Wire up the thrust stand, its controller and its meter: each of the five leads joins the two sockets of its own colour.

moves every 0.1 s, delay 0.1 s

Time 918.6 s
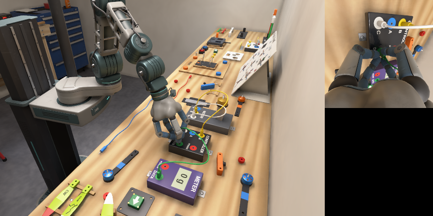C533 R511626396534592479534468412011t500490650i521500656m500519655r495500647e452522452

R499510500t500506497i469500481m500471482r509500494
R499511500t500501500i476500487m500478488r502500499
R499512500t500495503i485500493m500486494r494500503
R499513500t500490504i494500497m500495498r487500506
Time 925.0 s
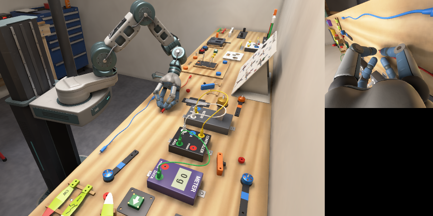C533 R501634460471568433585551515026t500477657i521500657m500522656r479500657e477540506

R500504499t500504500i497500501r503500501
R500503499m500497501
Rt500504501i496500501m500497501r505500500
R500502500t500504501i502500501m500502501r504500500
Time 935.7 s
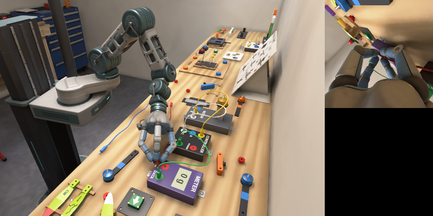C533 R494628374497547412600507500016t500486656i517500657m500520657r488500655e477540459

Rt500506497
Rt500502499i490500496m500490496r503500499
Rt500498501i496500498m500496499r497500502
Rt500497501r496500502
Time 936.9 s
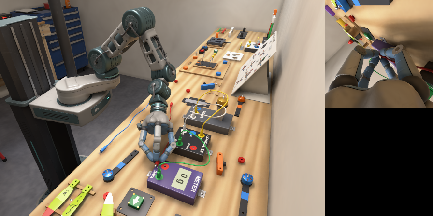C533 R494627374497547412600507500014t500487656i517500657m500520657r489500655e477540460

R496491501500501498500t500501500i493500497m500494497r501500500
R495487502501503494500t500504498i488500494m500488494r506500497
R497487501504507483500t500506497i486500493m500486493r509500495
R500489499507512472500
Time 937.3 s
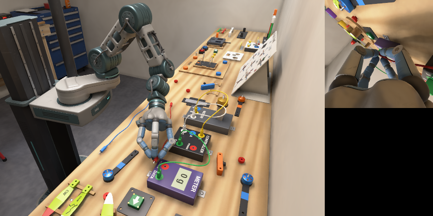C533 R493624374498548413600499497013t500488655i517500657m500519657r490500655e474537461

R502490498509516465500t500498501i495500498m500495498r498500501
R503490498510519462500i497500498m500496498r497500501
R504491498512521461500t500497501r497500501
R504492497513522461500t500501500i494500497m500493497r501500500
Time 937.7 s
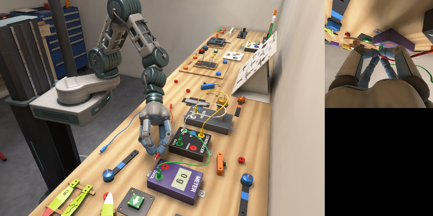C533 R494620374505559419582451469015t500486656i517500657m500520657r489500655e464530462

R505493496514523463500t500505498i488500495m500488495r506500497
R506494496515524464500t500506497i486500494m500486494r509500496
R507497495516526465500t500505497i486500493m500486493r508500496
R508499495517527467500m500486493
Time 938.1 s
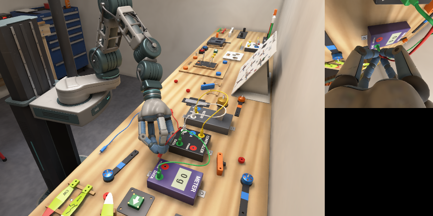C533 R497617372515571431521430432012t500488655i516500657m500520657r491500654e455525461

R507501495518527469500t500504498
R507502495517526471500
R505504496514521477500
R504507498510514485500
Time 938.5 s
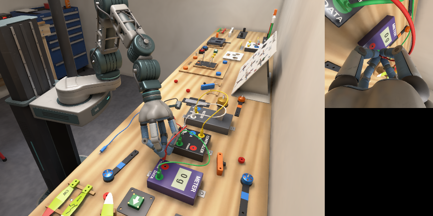C533 R500618371522578442470448420012t500488655i516500657m500520657r491500654e454524458

R502508499505507493500
R500507500
R500504500
R500502500500500500500
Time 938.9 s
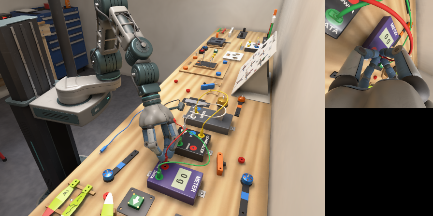C533 R501621371524580445458457420012t500488655i516500657m500520657r491500654e454525455

hold
hold
hold
hold
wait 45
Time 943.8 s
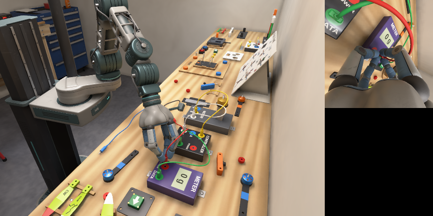C533 R501621371524580445458457420012t500488655i516500657m500520657r491500654e454525454

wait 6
R500501501501502499500
R499503501502503498500
R499506501502504497500
R499507500502504497500
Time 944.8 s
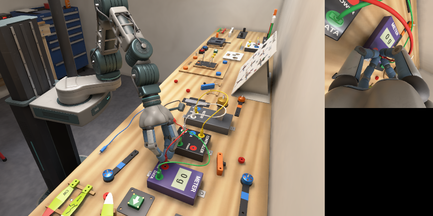C533 R501623371524580445453460421012t500488655i516500657m500520657r491500654e454526454

R500506500
R500505500
R500504500
Re501504500
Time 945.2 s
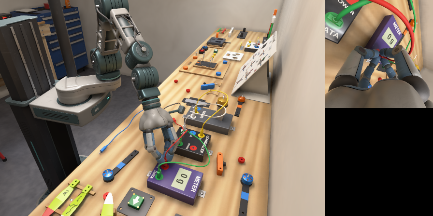C533 R501625371524580446452462421012t500488655i516500657m500520657r491500654e455526453

hold
R500501501501500500500
hold
hold
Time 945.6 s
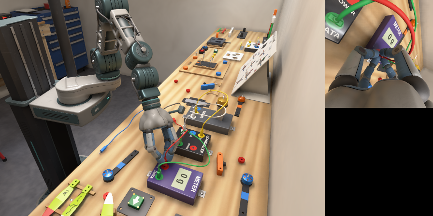C533 R501625371524581446451462421012t500488655i516500657m500520657r491500654e455527453

hold
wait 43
Rt500506497i485500492m500484492r508500495
Rt500514492i473500483m500471483r520500487
Rt500523483i460500468m500458468r533500472
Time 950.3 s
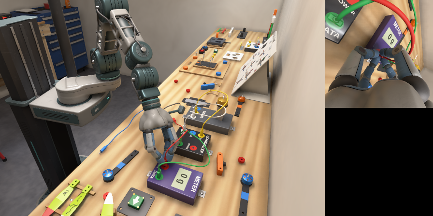C533 R501625371524581446451462421012t500489655i516500657m500520657r491500654e455527453

Rt500525481i457500463m500455463r535500468
Rr534500469
Rm500455463
Rr533500470
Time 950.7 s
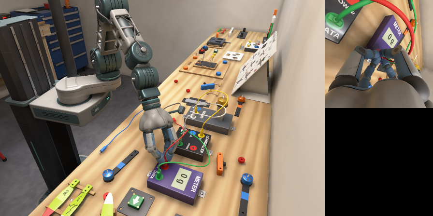C533 R501625371524581446451462421010t500490654i513500656m500519657r494500652e455527453

hold
hold
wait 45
R500502500
R500503500
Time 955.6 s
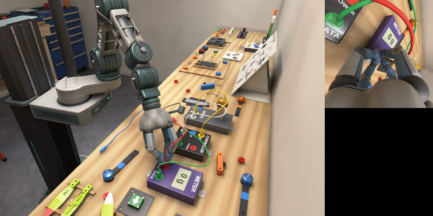C533 R501625371524581446451462421010t500490654i513500656m500519657r494500652e455527453

R499505500
R499507500
R500508500i459500465
R500510500
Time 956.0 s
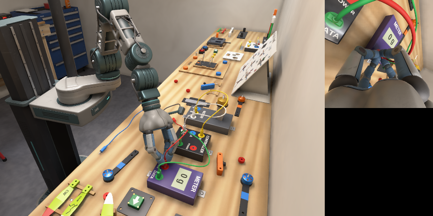C533 R501626371525580446451462421010t500490654i513500655m500519657r494500652e455527453

R500511500
R499512500
R499509500
hold
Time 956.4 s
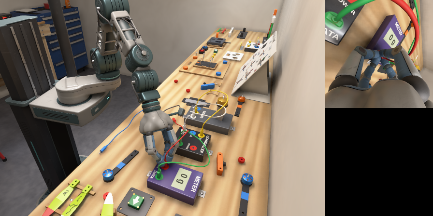C533 R501627371525580445451461422010t500490654i513500655m500519657r494500652e456528452

R499509500
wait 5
R499507500t500523484i461500468m500457466r531500473
R499505501t500518488i468500476m500463474r525500481
R499502501t500513492i474500483m500470481r518500487
R499501500t500508496i482500490m500478488r511500494
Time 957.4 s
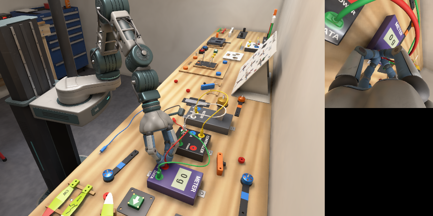C533 R501627371525580445451461422010t500490654i513500655m500519657r494500652e456528452

R499500500t500503499i490500495m500486493r503500498
hold
Ri489500494m500485493
Rr505500497
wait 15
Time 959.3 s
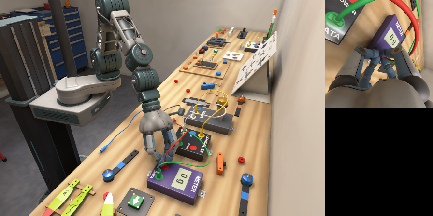C533 R501627371524581446452462421013t500488655i515500656m500520658r492500653e455527452

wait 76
Rt500503498i490500495m500486494r504500498
Rt500497500i497500498m500493497r497500501
Rt500491502i505500500m500500499r488500503
Rt500490502i508500501m500502500r486500504
Ri508500501
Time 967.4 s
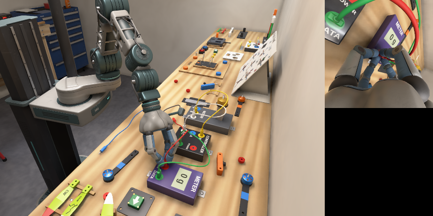C533 R501627371524581446452462421017t500485655i516500656m500521658r489500654e455527452

Rt500492503i507500502m500501500r491500503
Rt500493503i505500501r492500503
Rt500492503r491500503
R501501501r491500503
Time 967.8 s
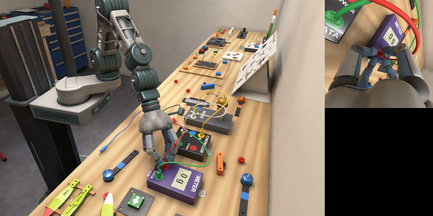C533 R501626371524581446451462421023t500481656i524500658m500523658r482500656e455527452

R501500501t500492503r491500503
R501499502t500493502i499500500r491500503
R500497503
R499494505i498500500
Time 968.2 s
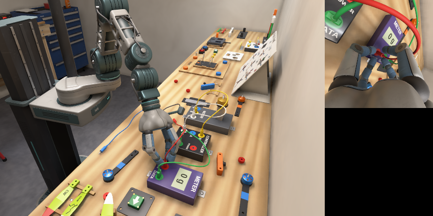C533 R501625371524581446451462421029t500474658i525500658m500523658r476500658e455527453

R498489506t500501500
R497482508t500504499r501500500
R496475511t500505499i499500500r505500499
R495471518503501501500t500499499i504500499m500504500r501500498
